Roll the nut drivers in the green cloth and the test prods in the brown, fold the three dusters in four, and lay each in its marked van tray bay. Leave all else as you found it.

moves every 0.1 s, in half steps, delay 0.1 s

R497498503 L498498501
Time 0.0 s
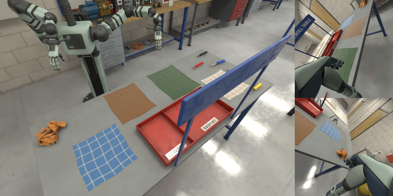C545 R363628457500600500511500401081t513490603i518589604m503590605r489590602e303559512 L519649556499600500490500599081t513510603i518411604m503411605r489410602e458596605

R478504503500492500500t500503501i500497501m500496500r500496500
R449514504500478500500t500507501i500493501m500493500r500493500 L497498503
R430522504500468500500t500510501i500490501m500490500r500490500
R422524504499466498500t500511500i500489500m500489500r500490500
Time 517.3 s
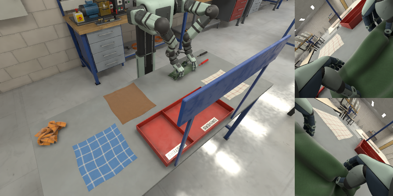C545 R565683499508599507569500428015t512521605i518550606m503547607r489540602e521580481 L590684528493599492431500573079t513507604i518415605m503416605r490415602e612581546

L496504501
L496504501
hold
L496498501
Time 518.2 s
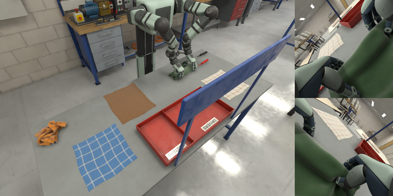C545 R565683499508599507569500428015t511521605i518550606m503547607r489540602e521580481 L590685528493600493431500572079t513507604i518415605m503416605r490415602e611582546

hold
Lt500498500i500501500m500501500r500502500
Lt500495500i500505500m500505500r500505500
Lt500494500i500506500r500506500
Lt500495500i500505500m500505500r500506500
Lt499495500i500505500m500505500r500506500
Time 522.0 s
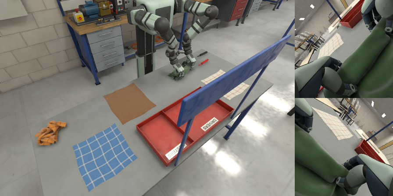C545 R565683499508599507569500428015t511521605i517549606m503547607r489540602e521580480 L591685529493600493431500572030t514494604i518446604m503457606r489457602e611582546

Lt500484499r500502500
Li500507499m500507498r500502500
Rt503516496i500491497m501493497 Lt500484499
L496500501i499507499m500507498r500502500
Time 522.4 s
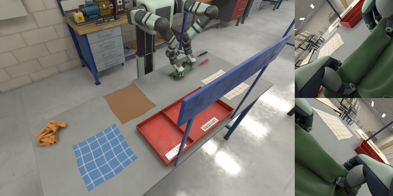C545 R565683499508599507569500428015t511521605i517550606m503546606r489540602e521580480 L591685528493600493431500572027t514492604i518447605m503458606r489459602e611582546

Lt500483498i499508498m501507497r500502500
Lr500502500
Li500508498
hold
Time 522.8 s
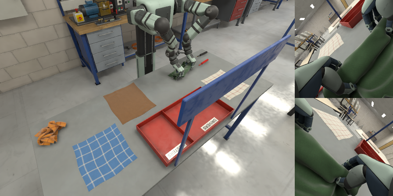C545 R565683499508599507569500428014t510521605i518550606m504546606r489540602e521580480 L591685528493600493431500572026t513492605i517448605m503460606r489460602e611582546

hold
hold
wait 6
Li500508498
hold
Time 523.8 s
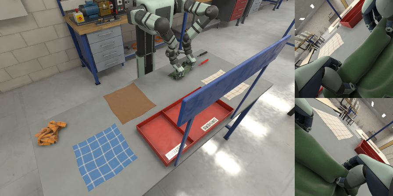C545 R565683499508599507569500428014t510521605i518550606m504546606r489540602e521580480 L591685528493600493431500572026t514492604i517448605m503460606r489461603e611582546

hold
Lt500482498
hold
hold
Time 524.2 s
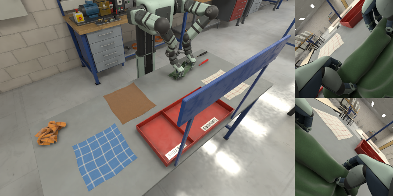C545 R565683499508599507569500428014t510521605i518550606m504546606r489540602e521580480 L591685528493600493431500572025t514492604i518449605m503460606r489461603e611582546

hold
R499494503 L496494501
R499488503 L496488501
R499486503 L496484501
R499488503 L496484501
